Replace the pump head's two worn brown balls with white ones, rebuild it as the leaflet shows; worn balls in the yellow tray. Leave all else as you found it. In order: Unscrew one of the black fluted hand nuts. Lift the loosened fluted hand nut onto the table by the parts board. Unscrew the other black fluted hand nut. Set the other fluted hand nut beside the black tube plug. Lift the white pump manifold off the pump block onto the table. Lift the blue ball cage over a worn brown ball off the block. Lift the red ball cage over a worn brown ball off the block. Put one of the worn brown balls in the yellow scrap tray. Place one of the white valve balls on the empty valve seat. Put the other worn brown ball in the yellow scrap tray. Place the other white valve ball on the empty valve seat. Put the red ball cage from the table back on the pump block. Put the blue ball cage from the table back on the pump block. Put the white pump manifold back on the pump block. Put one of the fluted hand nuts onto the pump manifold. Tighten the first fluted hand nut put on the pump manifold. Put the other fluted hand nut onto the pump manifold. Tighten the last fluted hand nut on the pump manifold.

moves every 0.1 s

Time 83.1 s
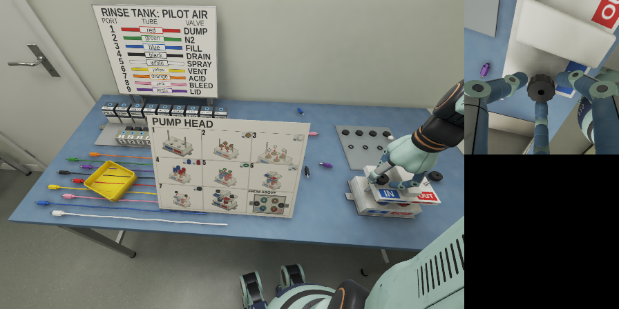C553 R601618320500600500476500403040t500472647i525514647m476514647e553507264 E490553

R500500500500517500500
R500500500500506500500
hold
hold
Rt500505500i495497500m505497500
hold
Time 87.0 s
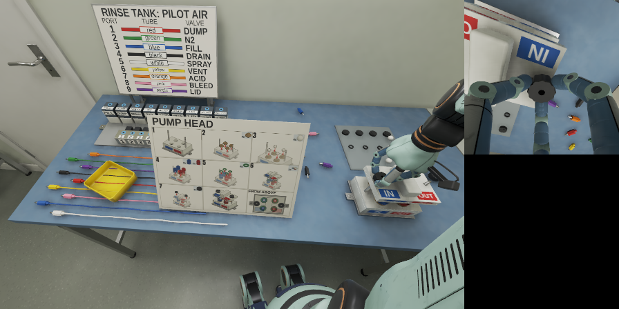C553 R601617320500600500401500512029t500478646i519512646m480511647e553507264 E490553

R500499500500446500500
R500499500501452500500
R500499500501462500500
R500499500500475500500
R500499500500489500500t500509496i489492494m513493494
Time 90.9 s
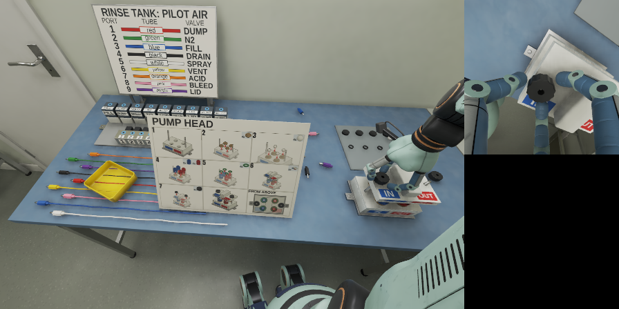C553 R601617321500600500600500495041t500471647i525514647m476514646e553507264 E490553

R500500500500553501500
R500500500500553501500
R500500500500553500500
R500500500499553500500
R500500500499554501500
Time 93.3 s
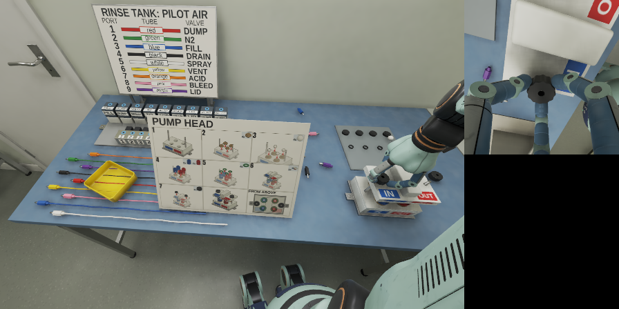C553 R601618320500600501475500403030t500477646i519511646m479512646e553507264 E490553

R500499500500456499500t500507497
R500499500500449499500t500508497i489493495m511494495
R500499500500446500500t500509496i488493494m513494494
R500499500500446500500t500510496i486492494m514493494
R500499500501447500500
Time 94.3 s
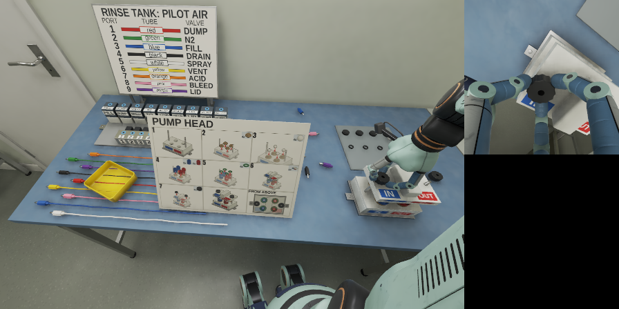C553 R601617321500600500599500510029t500477646i520510647m480511646e553507264 E490553

R501498500500447500500
R501499500500447499500
R501498499501446499500
R501498499501446500500
R501498500500446500500
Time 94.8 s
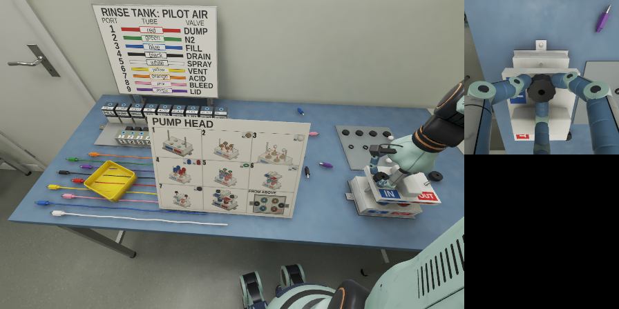C553 R601617320499600501545500589029t500477646i520510647m481512646e553507264 E490553

R501498500500446499500
R501498500500446499500
R501498500500446499500
R501498500500447499500
R501498500501447500500
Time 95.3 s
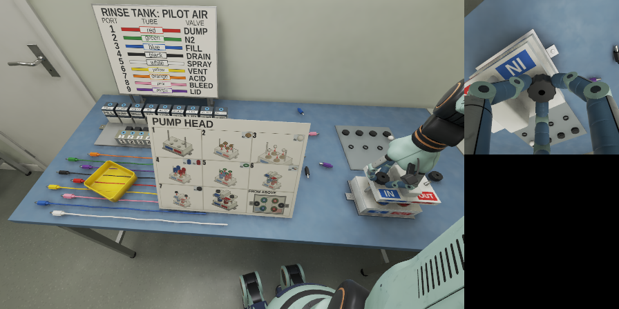C553 R601617320500600500448500586029t500478646i520511647m481512646e553507264 E490553

R501498500501447500500
R501498500500446499500
R501498500500446499500
R500499500500446499500
R500499500500447500500
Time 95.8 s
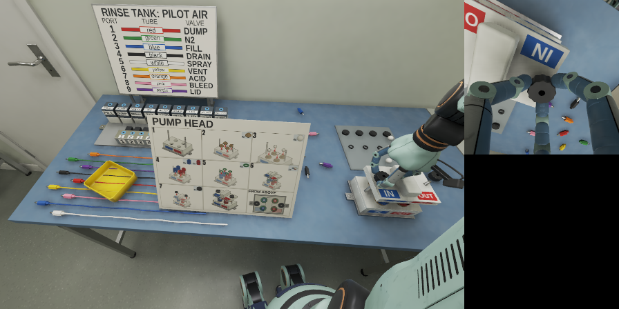C553 R601617320500600500400500503029t500478646i520511647m481512646e553507264 E490553

R500499500500451500500
R500500500501462500500
R500500500501475500500i485493493m512492494
hold
hold
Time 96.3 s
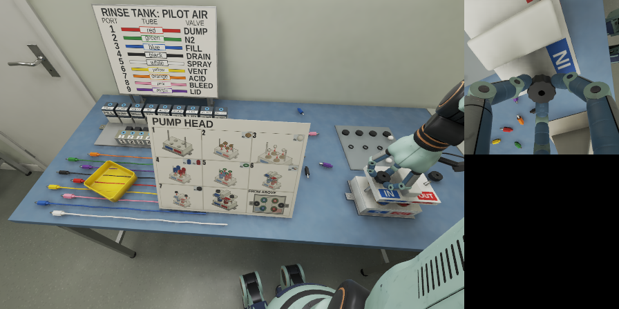C553 R601616321499600501416500446029t500478646i520511647m480512646e553507264 E490553

R500500500500500500500
hold
hold
R500493500
R497486501500502500500
R485484504500510500500
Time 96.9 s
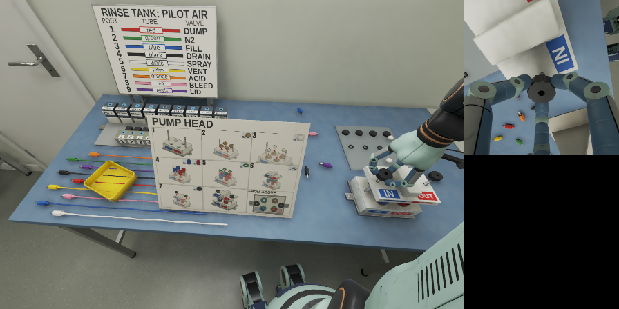C553 R600613321499600501414500448029t500478646i519511647m480512646e552507262 E490553

R472490508499519500500
R462507511499526500500
R459525512500528500500
R464539511500525501500
R472547509500520501500
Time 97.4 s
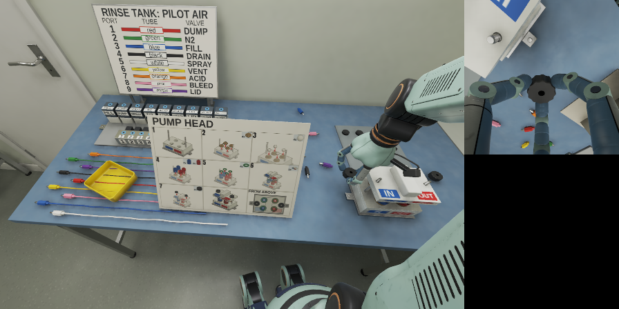C553 R581623326500600500400500490029t500478646i519511647m480512646e550507263 E490553

R482551507501513501500
R489551504501508501500
R495541501
R499530500
R500519500
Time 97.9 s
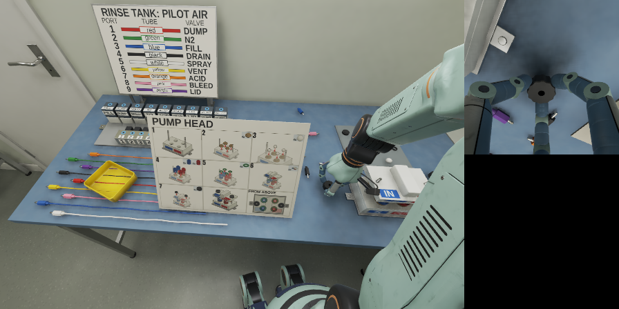C553 R577645328499600500400499501029t500478646i519511647m480512646e554512278 E490553

R500510500
R500504500
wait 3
Rt500505498i492496497m507496497
Rt500499500i499500500m501500500
Rt500498500i502501500m498501500
Rt500496500i504502500m497502500
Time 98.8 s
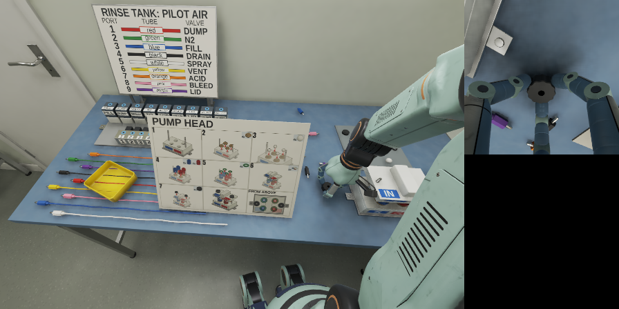C553 R577647328499600501400499500032t500476647i520511647m479513647e555513280 E490553

Rt500494500i506504500m495503500
Ri505504500
Rt500497500i503502500m497501500
Rm499500500
R500494500
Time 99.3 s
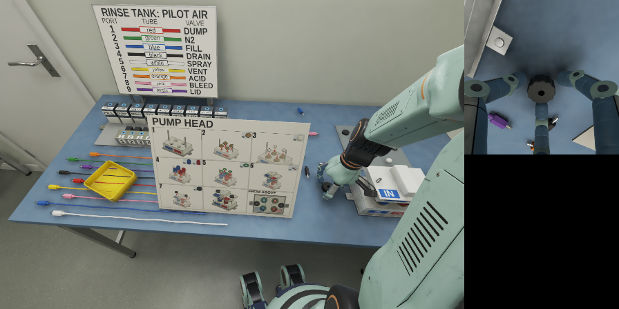C553 R577647328499600501400499500043t500470647i526515647m474515647e555513280 E490553

R500483500
R502470499500501499500
R505457498500502500500
R511450498500504500500
R518450496499507500500
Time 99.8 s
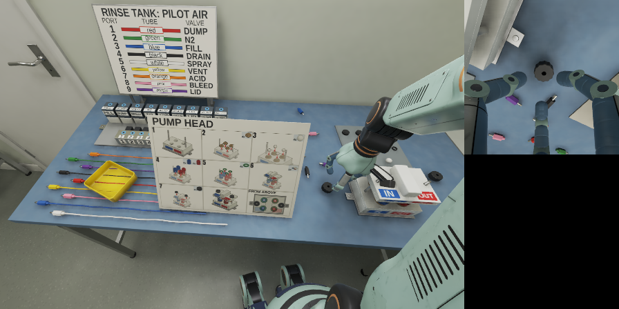C553 R579629327500600501400500504043t500470646i526515647m474515647e551508267 E490553

R527453495499511500500
R534458494499514500500
R541465493500516500500
R547474492500518500500
R550482491499520500500
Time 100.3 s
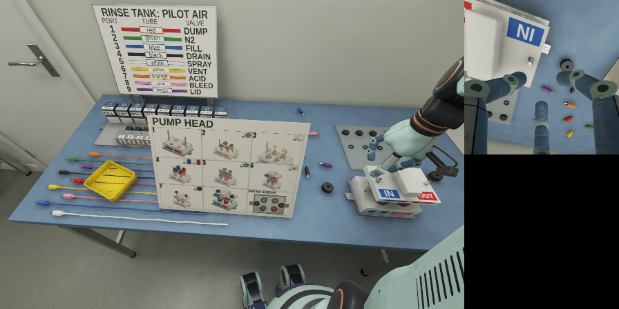C553 R596609324500600501404499526043t500470646i526515647m474515647e550506261 E490553

R550490491499521500500
R542498493499517500500
R529504495499511499500
R517506497500507499500
R508505499
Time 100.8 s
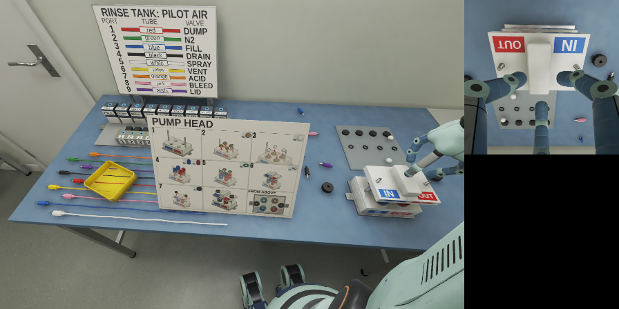C553 R617606320499600501416499554043t500470646i526515647m474515647e558508266 E490553

R503503500
hold
hold
R500503500t500494500i505503499m495503500
R500506500t500482500i515509499m485509500
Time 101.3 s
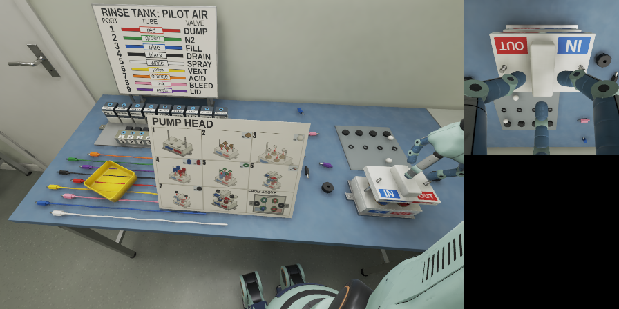C553 R618608320500600501416499555048t500468647i528516647m472516647e559508267 E490553

R499508500499500500500t500481500i516509500m484509500
R499510500
R500511500
R500512500
R500511500
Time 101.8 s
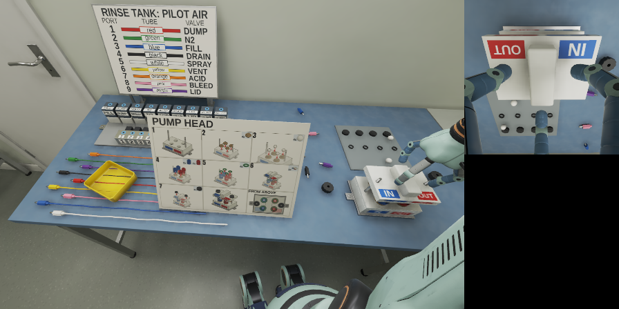C553 R618614320500600500416500555081t500451647i542524647m458524647e560509269 E490553

R500510500500500499500
R500508500
R500506500
R500505500
R500505500
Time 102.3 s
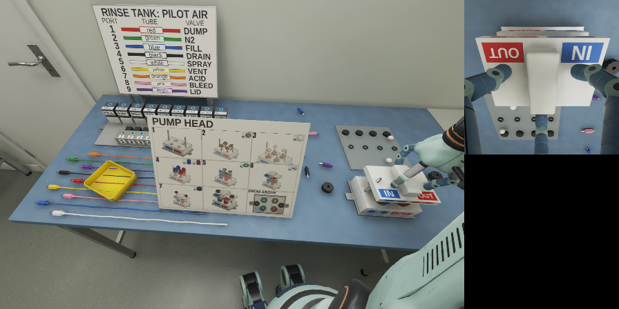C553 R618617320500600500416501555081t500451647i542524647m458524647e561510270 E490553

R500504500
R500503500
R500502500
hold
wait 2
Rt500505500i496498500m504498500
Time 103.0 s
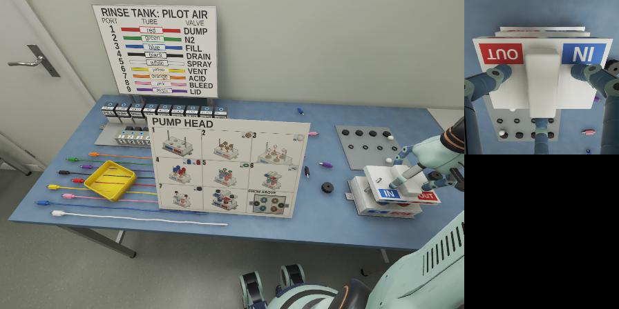C553 R618618320500600500416501555081t500451647i542524647m458524647e562510271 E490553

hold
Rt500505500i495498500m504498500
Rt500505500i495497500m500501500
Rt500505500i495497500
Rt500505500i495497500
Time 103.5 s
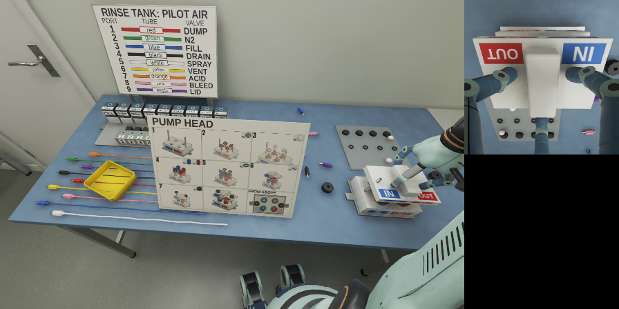C553 R618618320500600500416501555071t500459647i535520647m458524647e562510271 E490553

Rt500505500i495497500
Rt500505500i495497500
Rt500505500i495497500
Rt500505500i495497500
Rt500505500i495497500
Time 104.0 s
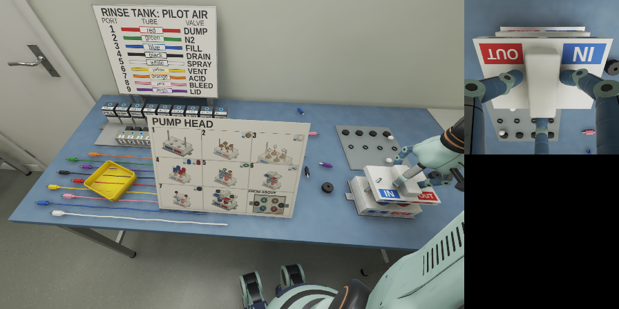C553 R618618320500600500416501555060t500466647i528516647m458524647e562510270 E490553

Rt500505500i495497500
Rt500505500i495497500
Rt500505500i497498500
Rt500505500i499499499
Rt500505500
Rt500511496i483490493m516491497
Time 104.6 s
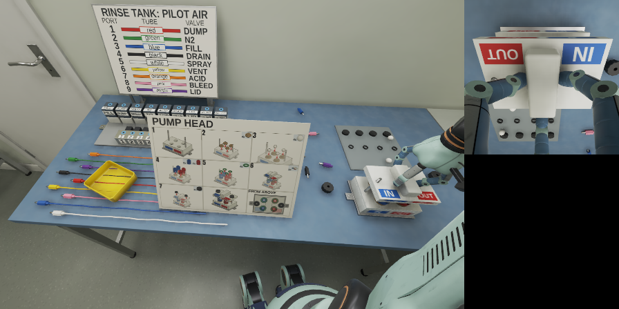C553 R618618320501600500416501555054t500473647i526515647m458525647e562510271 E490553

Rt500522490i469482483m531481490
Rt500530482i460476471m542475480
Rt500529483m541476481
Ri462477472
Rm540478482
R500497499
R500494499
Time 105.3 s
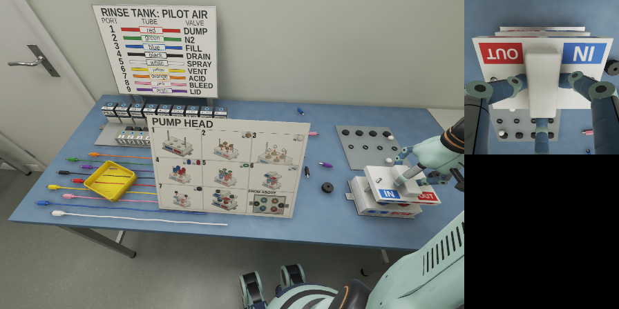C553 R618618320500600500416500555048t500475646i523514646m461523646e562510270 E490553

R500491500
R500488500
R499485500
R499483500
R500479500
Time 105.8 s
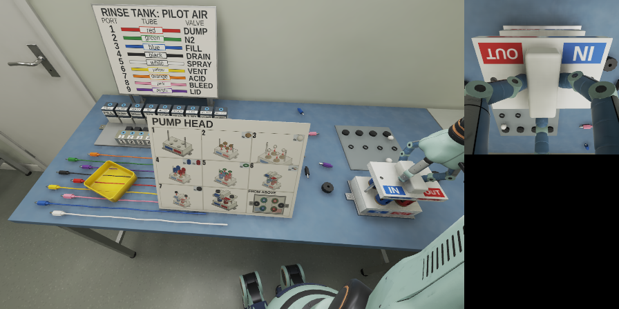C553 R618612320500600500416500555048t500475646i523514646m462523646e560509268 E490553

R500478499
R506476498
R515470497
R529471495
R542481492
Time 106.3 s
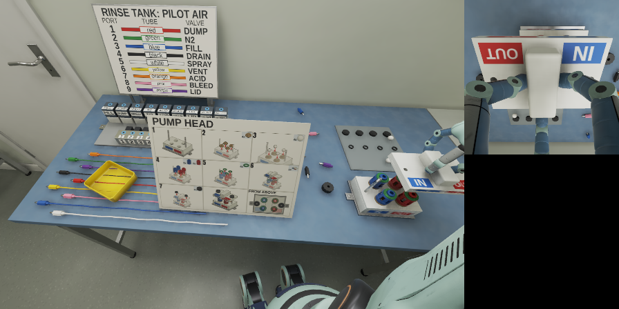C553 R627599319500600500416500555048t500476645i523514646m462523646e560509267 E490553

R550493490
R552502490i463476472m540479482
R551510490
R549518490
R545525491
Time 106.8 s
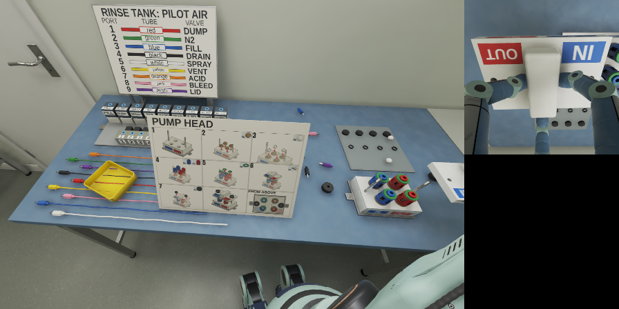C553 R655605314500600500416500555048t500475646i523514646m462523646e579516273 E490553

R540531492
R535537493
R529542495
R522545496
R515546498
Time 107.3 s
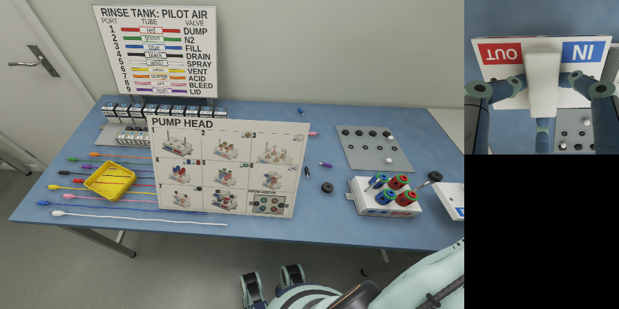C553 R671628310500600500416500555048t500475646i524514646m462523646e597527278 E490553

R508542499
R503531499
R500519500
R499510500
R499504500
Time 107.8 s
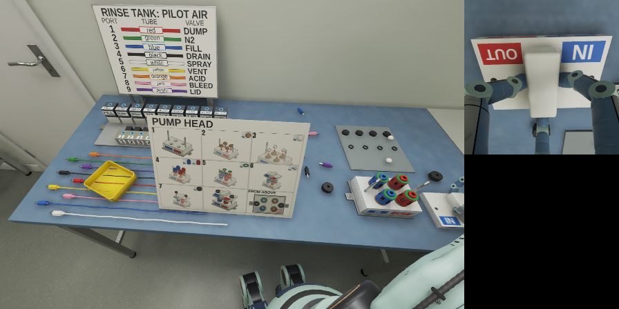C553 R673642310500600500416500555048t500475646i524514646m463523646e603534281 E490553

R499500500
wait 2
R499500500t500515493i479487489m521488494
Rt500501500i499500500m500500501
Rt500498500i502501500m498501500
Rt500497500i503502500m497502500
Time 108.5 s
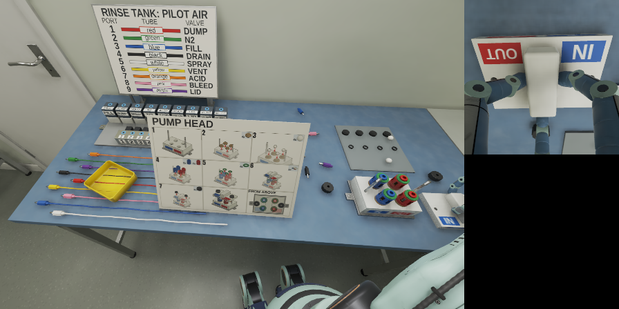C553 R673642310500600500416500555053t500472646i526515647m460524647e603534281 E490553

Rt500486500i512507500m492505500
R500500500t500477499i519511499m485508499
Rt500480500i515509500m490505500
Rt500490500i508505500m497500500
Rt500499501m505496500
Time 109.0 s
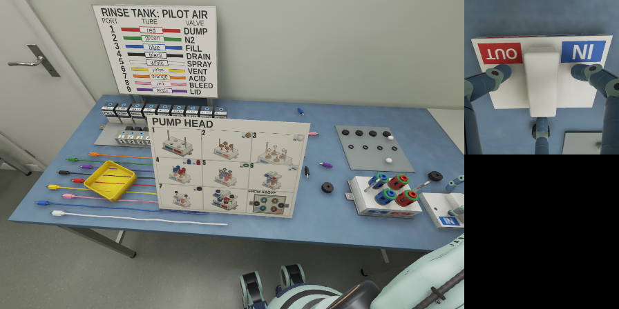C553 R673642310500600500416500555088t500451646i542524647m450530647e603534281 E490553

Rm508495500
Rm508495500
hold
R500495500
R500485500
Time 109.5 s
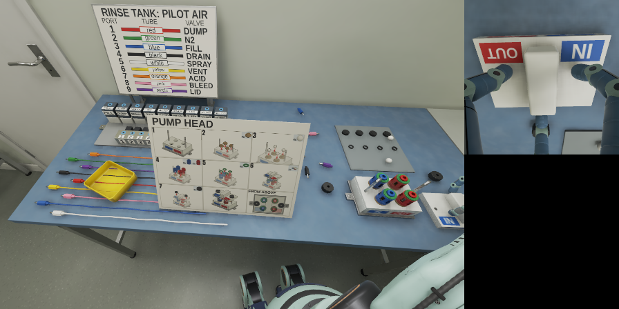C553 R673641310500600500416500555081t500452647i542524647m458524647e603534281 E490553

R500478500
R499479500
R500484500
hold
R500499500
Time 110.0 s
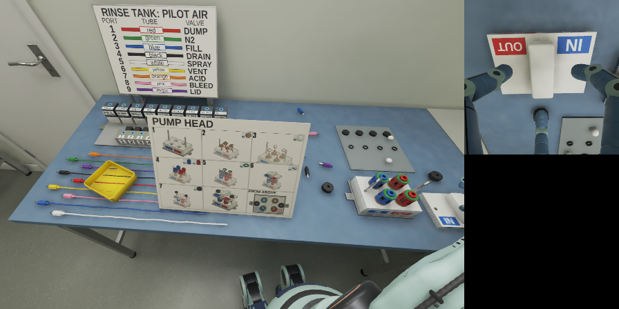C553 R673633310501600500416501555081t500452647i542524647m458524647e600530279 E490553

hold
hold
R496491500500502500500t500512500i490494500m510494500
R490482500500503500500
R478475501500507500500t500512500i490494500m510494500
R466472502500511500500i494497500m505497500
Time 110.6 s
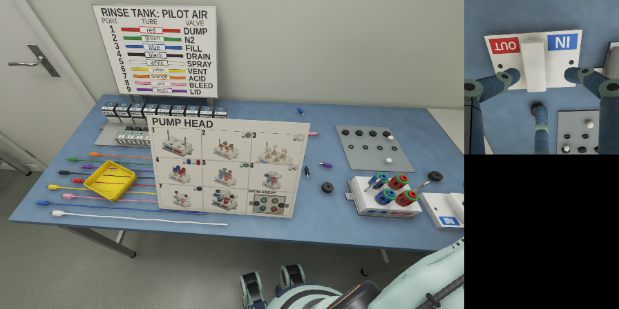C553 R668626310501600500420501560060t500463647i534519647m467519647e595526278 E490553

R458473503500513500500t500505500i495497500m505497500
R454476503500514501500t500502500i498499500m501499500
R453480503500514501500t500510497i489493496m511494496
R452482503500515501500t500502499i498499499m502499499
R450485503500516501500t500510497i488493496m512493496
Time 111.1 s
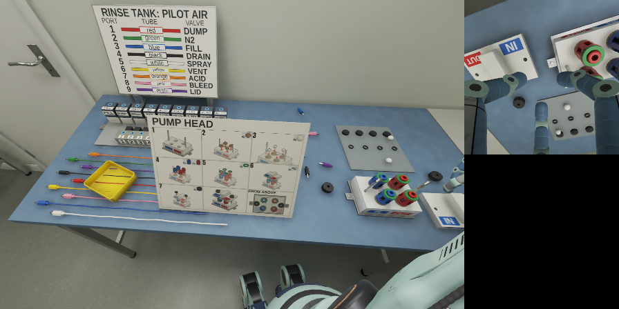C553 R643614312501600500438501579040t500472645i525514645m475514645e574513272 E490553

R450488503500516501500t500496502i503502502m497502502
R450493503499515501500
R450498503499516501500
R455506502500514501500t500498500
R462513502500512501500
